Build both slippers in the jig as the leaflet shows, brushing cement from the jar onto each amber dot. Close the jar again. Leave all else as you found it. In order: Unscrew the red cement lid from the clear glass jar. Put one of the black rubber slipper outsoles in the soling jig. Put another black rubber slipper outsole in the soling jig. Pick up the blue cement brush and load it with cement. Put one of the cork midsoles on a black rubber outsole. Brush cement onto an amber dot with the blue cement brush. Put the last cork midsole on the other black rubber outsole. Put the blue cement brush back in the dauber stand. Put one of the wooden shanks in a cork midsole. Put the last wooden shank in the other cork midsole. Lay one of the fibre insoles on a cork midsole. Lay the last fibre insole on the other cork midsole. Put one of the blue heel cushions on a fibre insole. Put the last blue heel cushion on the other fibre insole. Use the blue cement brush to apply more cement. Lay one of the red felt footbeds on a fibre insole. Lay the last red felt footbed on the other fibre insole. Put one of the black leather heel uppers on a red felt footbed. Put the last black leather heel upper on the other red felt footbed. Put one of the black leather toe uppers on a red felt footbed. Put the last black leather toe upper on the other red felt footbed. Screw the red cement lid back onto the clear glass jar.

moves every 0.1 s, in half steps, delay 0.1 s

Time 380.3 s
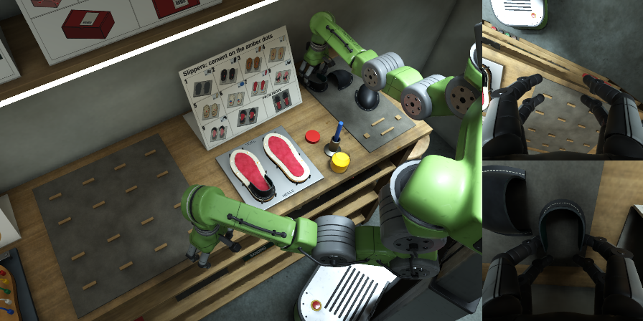C556 R572789543500600500420500440058t519463647i518537647m482523647r482477647e608717475 L480750350500600500440500420062t519539647i518461647m482461646r482539647e552713339

Rm500495500r500505500
Rm500495500r500505500
Rm500495500r500505500
Rm500494500r500505500
Rm500494500r500505500
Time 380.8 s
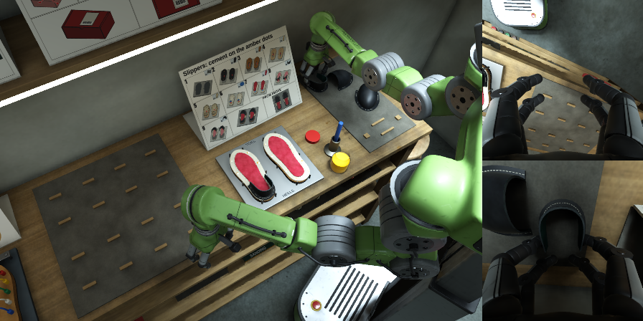C556 R572789543500600500420500440058t519463646i518537647m482516647r482484647e608717475 L480750350500600500440500420062t519539647i518461647m482461646r482539647e552713339

Rm500494500r500505500
Rm500494500r500505500
Rm500494500r500506500
Rm500494500r500506500
Rr500506500
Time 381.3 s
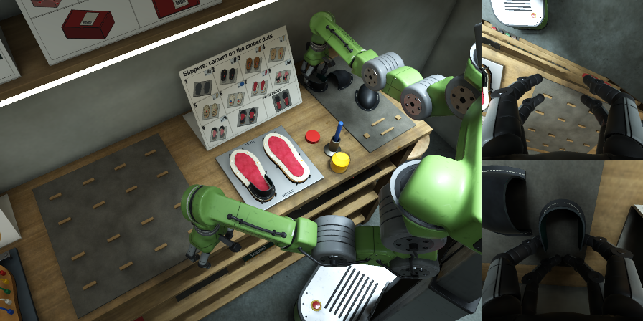C556 R572789543500600500420500440058t519463646i518537647m482507647r482492647e608717475 L480750350500600500440500420062t519539647i518461647m482461646r482539647e552713339

Rt500504500i500494499m500495498r500505498
Rt500510498i500485497m500487493r500512493
Rt499500500i500499500m500497499r500503499
Rt500505499i500493499m500491496r500509496
Rt500510498i500485497m500484493r500516493
